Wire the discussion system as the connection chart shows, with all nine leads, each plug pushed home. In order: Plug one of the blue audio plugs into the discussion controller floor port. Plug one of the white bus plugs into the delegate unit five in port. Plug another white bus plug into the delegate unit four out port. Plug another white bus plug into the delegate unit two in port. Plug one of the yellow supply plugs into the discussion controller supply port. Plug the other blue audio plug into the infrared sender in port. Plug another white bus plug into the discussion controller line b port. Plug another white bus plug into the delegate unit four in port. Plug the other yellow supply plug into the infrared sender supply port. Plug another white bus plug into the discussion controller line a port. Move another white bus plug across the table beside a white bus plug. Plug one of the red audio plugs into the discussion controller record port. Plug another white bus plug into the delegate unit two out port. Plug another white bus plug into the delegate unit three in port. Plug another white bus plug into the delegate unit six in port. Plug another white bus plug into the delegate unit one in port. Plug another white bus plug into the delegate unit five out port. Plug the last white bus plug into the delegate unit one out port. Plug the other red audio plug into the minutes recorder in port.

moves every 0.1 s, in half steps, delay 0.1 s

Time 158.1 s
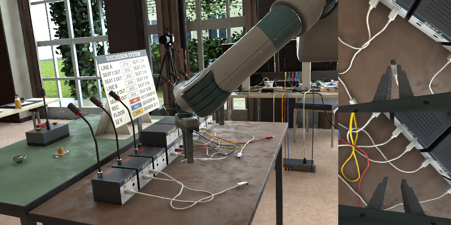C512 R559611662500600500474500597034e627521709 L512616555501600499477501597014e524537472

R522496348500438500500e423530453 L427504518501594501500e466466537
R522496348499438499500e414528444 L435518518501568501500e475478540
R522494348499438499500 L441530518500544500500
R522496348499438499500 L452530518
R522496348500438500534 L459522516
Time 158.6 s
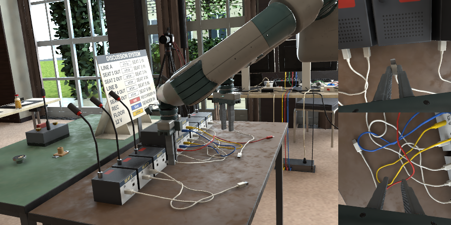C512 R563610631500600500434500576034e611527699 L497619559501600500537500593014e518531480

R522496351500438500500 L475510512500502503500
R522496360500442500500
R518496384500452500500
R516496412500464500500
R509496448497478500500
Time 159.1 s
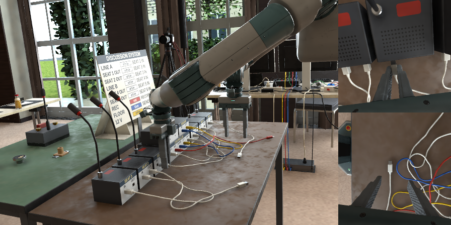C512 R567610601500600500409500541068e592534681 L491622562500600499540500591014e518532484

hold
hold
R501500499500500500500
hold
hold
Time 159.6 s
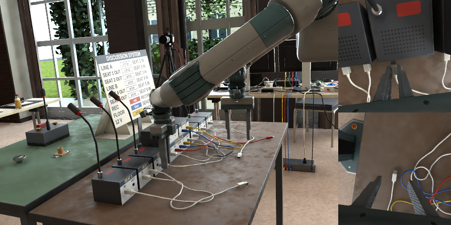C512 R568609595500600499405500532068e589535676 L491622562500600499540500591014e518532484

R503498500
L499498501
L494498503
L492498506
L489496506
